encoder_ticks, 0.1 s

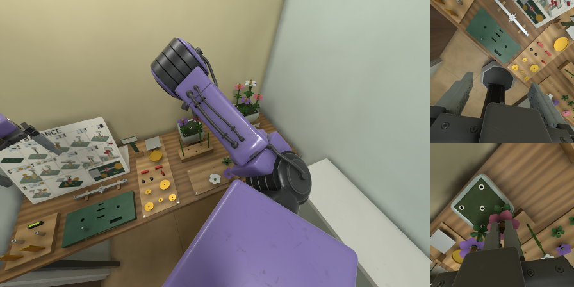R joints 122 1 -41 83 56 -58 27, 520 -506 188, 3 -8 -100, -90 -43 0, 11. L joints 141 -7 29 62 16 -96 58, 565 38 405, 0 0 -100, 0 -100 0, 94. Torso joints 829. Base. Head -55 52. Camera 93 -61 730, 35 -50 -79, -82 -58 0
3438,2064,1582,2995,2687,1386,2360,11,3652,1966,2376,2757,2233,956,2712,94,829,0,0,2048,1423,2642

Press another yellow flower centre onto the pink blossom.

3421,2073,1588,2983,2688,1394,2358,0,3644,1960,2375,2743,2236,948,2715,94,829,0,0,2048,1425,2642
